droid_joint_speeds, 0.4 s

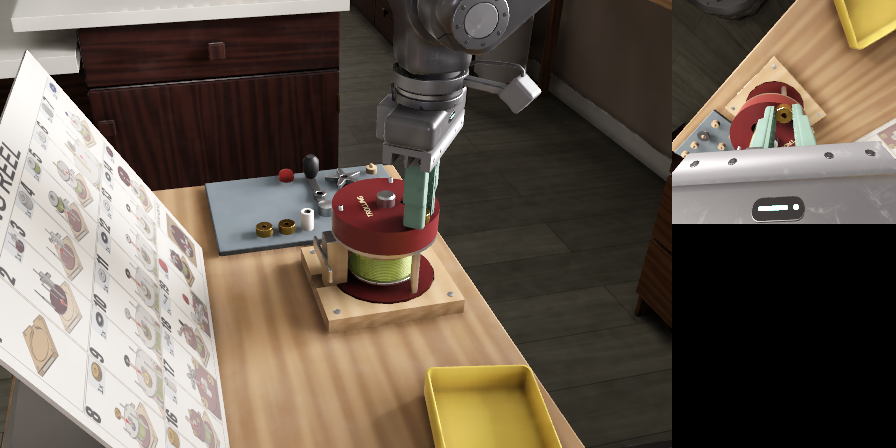R joints -25 40 88 0 51 -143, 531 152 124, 0 0 -100, 20 98 0, 20. Torso joints 471. Camera 480 811 515, 17 -83 -53, -98 -21 1

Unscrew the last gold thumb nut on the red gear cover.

[0.00, 0.00, 0.00, 0.00, 0.00, -0.87, 1.00, 0.000]
